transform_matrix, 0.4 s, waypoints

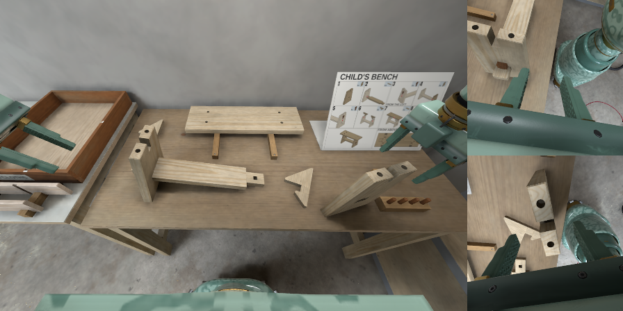R 381 -374 1020, 1 0 -100, -96 -29 -1, 78. L 364 346 1062, 0 -62 -78, -100 2 -1, 46. Base. Head 0 52. Camera 158 1 1328, 61 0 -79, 0 -100 0
right matrix: 0.287 -0.958 0.007 0.381 -0.958 -0.287 0.001 -0.374 0.001 -0.007 -1.000 1.020; gripper: 0.078
left matrix: -0.017 -1.000 -0.005 0.364 -0.783 0.016 -0.622 0.346 0.622 -0.007 -0.783 1.062; gripper: 0.046
base: 0.000 0.000 0.000
head: 0.002 0.908

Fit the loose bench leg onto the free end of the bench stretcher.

right matrix: 0.287 -0.958 0.009 0.380 -0.958 -0.287 0.001 -0.375 0.001 -0.009 -1.000 1.020; gripper: 0.063
left matrix: -0.018 -1.000 -0.003 0.362 -0.783 0.016 -0.622 0.345 0.622 -0.009 -0.783 1.062
